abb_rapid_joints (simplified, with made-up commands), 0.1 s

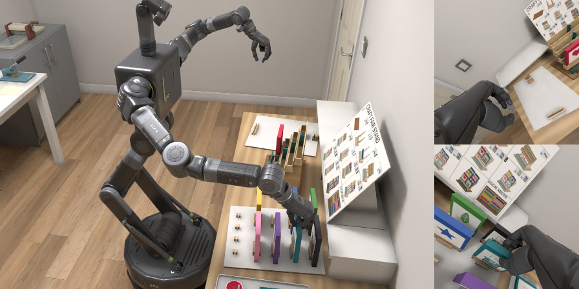R joints 68 40 -53 44 70 -56 -13, 662 -415 156, 0 0 -100, 99 16 0, 11, tips 15 33 125, 24 58 126, 6 59 125, -10 40 58, -21 40 53. L joints 128 94 -102 118 85 -80 24, 370 430 360, 0 0 -100, -100 0 0, 16, tips 15 -31 124, 24 -62 126, 6 -63 125, -10 -40 66, -21 -39 60. Torso joints 375. Base. Camera 661 -1388 1128, -22 79 -57, 96 26 -1
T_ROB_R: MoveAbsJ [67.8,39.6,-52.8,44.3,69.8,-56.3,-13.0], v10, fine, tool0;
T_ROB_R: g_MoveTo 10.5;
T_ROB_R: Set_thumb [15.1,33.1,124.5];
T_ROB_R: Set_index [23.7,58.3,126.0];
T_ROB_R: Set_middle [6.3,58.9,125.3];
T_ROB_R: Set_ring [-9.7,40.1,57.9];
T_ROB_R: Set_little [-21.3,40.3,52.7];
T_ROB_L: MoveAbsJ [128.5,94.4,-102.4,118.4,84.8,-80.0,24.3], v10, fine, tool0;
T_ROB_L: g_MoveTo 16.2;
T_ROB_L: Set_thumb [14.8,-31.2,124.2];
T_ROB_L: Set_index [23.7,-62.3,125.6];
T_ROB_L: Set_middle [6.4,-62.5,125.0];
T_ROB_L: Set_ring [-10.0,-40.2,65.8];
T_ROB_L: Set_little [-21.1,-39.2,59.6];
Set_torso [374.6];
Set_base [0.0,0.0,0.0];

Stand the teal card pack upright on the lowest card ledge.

T_ROB_R: MoveAbsJ [71.9,41.0,-52.9,47.0,69.3,-61.4,-10.9], v300, fine, tool0;
T_ROB_R: g_MoveTo 0.0;
T_ROB_R: Set_thumb [17.2,52.8,117.4];
T_ROB_R: Set_index [21.7,47.2,122.3];
T_ROB_R: Set_middle [5.6,51.2,121.8];
T_ROB_R: Set_ring [-10.3,40.7,57.4];
T_ROB_R: Set_little [-21.0,40.6,52.1];
T_ROB_L: g_MoveTo 15.7;
T_ROB_L: Set_thumb [14.8,-31.3,124.2];
T_ROB_L: Set_ring [-10.1,-40.3,65.5];
T_ROB_L: Set_little [-20.9,-38.7,59.7];
Set_base [-0.1,-0.1,0.0];
